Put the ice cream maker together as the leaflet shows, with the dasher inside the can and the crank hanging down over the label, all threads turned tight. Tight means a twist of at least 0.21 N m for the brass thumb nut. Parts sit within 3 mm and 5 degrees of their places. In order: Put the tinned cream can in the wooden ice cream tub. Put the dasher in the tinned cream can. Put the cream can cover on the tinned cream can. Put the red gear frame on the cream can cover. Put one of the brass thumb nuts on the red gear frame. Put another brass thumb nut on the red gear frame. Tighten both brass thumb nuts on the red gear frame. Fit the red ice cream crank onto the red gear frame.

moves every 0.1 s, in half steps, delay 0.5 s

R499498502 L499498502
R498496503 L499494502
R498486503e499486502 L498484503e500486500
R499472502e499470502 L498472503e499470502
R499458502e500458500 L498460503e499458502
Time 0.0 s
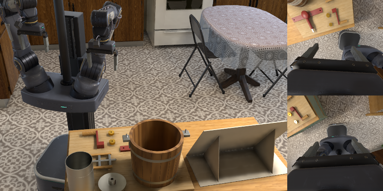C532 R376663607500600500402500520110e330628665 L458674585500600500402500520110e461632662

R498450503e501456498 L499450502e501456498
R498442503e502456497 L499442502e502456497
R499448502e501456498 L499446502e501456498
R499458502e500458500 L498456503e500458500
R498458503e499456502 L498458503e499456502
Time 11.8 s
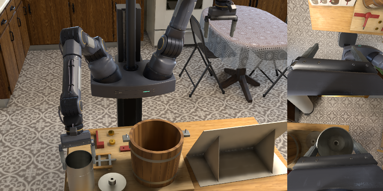C532 R445726483513590458404500470103e430632574 L588638601500600500401500485110e565597674

R522372509498498500500
R547382516498494500500
R579412529498492500500
R602442538500490500500
R618472545500488500500
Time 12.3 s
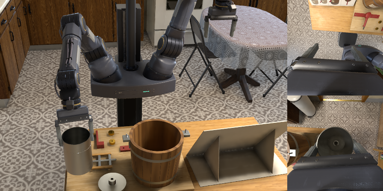C532 R445695483513590458404500470103e430621583 L588638601500600500401500485110e565597674

R622490545500488500500
R628498547500488498500
R624502547500488498500
R626502547500488498500
R620502545500488500500e560500510
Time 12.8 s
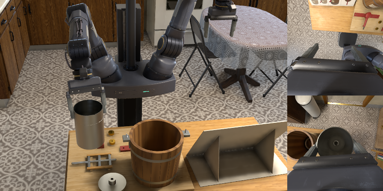C532 R461670489515590459406500465103e436613590 L588638601500600500401500485110e565597674

R620512545500488500500e562506509
R614528543500488500500
R583564533500492500500
R551598520
R518620509500498498500
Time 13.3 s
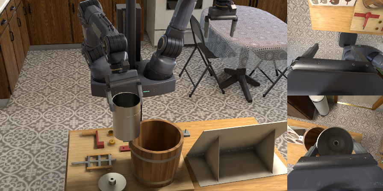C532 R497669501520590461411500455103e452610595 L588638601500600500401500485110e565597674

R502628506
R494620502
R494606502
R494574502
R496542502
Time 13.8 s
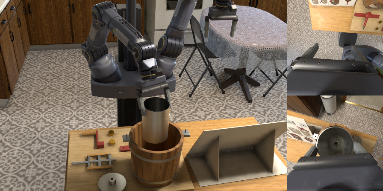C532 R519683509523590462414500448103e462613594 L588638601500600500401500485110e565597674

R496516502
R496506502
R496500502
hold
hold
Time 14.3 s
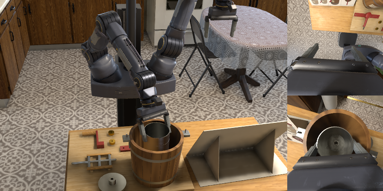C532 R520712509524590462415501448103e466621588 L588638601500600500401500485110e565597674

hold
hold
hold
hold
R496496502
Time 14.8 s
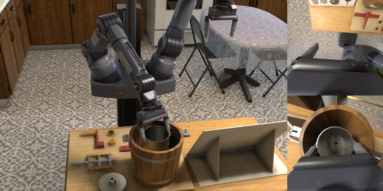C532 R520715509523590463415501448103e467622587 L588638601500600500401500485110e565597674

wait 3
R498508500
R498522498
R498530498
R498528498
R498524500
R498520502
hold
R496502502
R498498502500500500500
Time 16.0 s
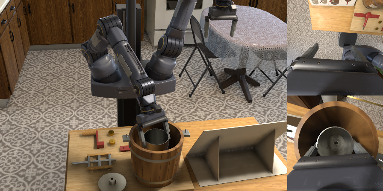C532 R520719509523590463415501448103e467625585 L588638601500600500401500485110e565597674

hold
R498500502500500500510
hold
hold
hold
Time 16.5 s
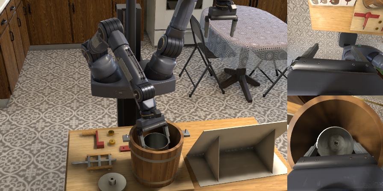C532 R520724509523590462415500448103e469627584 L588638601500600500401500485110e565597674

R498496502
R498482502
R498462502
R498436502
R496412502500502500460
R486392505506506498460
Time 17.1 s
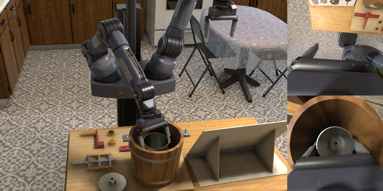C532 R520724509523590462415500448110e469627584 L588638601500600500401500485110e565597674

R468392505514516491460
R430428509531534479460
R396466512547552466460
R381496515552562462460
R379500517554564462463
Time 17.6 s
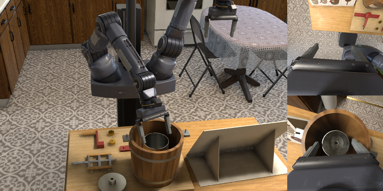C532 R519709509523590463414501449110e466621587 L588638601500600500401500485110e565597674

R379502517556564462500
R383502515556562462500
R378508513556564462500
R380516513556562462500
R386538513557558466500
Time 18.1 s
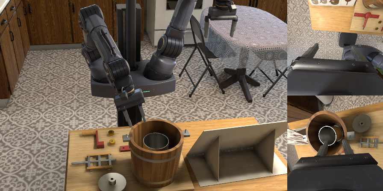C532 R497696511535592483406534493041e448615588 L588638601500600500401500485110e565597674

R396562510555552472500
R412588508551542478500
R424606509545532484500
R436616509539524486500
R438618509538522488500
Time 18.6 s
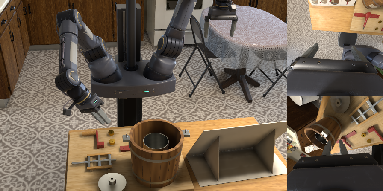C532 R466699515561579501438547563026e425619586 L588638601500600500401500485110e565597674

R444614508536520491500
R452598506530518493500
R466570505522514493500
R478542503514508495500
R490518502506504500500
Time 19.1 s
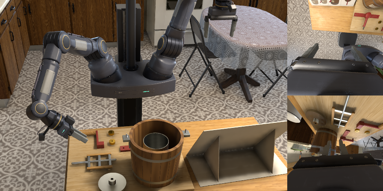C532 R445725516576565509471520593026e412638575 L588638601500600500401500485110e565597674

R496506502
R500500502
hold
hold
hold
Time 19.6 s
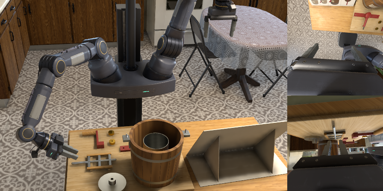C532 R435745517581557514483500599026e406663569 L588638601500600500401500485110e565597674

hold
hold
R502498502
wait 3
R502508502500500498500
R504520502
R506534502502502498500
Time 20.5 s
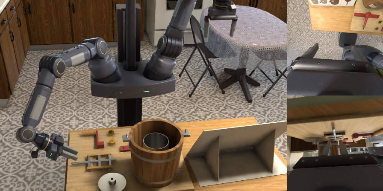C532 R435745517580558513484500599026e406664569 L588638601500600500401500485110e565597674

R504540500
R502536502500500498500
R502526502500500498474
R500514502
hold
hold
